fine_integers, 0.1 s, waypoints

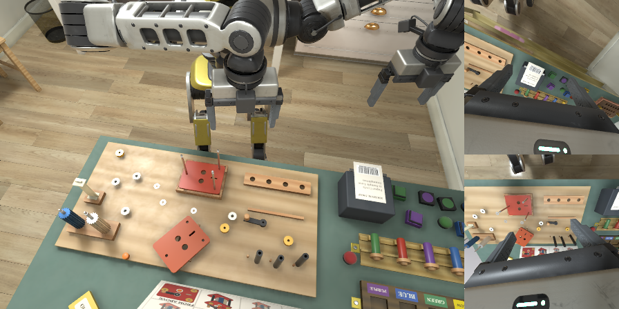R 403 12 300, 0 0 -100, 0 100 0, 110. L 330 378 272, 0 0 -100, 0 100 0, 110. Base. Camera 761 -25 742, -54 2 -84, 5 100 0
40313,1242,30040,8,31414,29,11000,33038,37751,27209,13,-31402,-11,11000,0,0,0

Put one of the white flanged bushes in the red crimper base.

40331,1247,30039,9,31417,12,11000,33070,37739,27201,13,-31417,-4,11000,149,15,-674
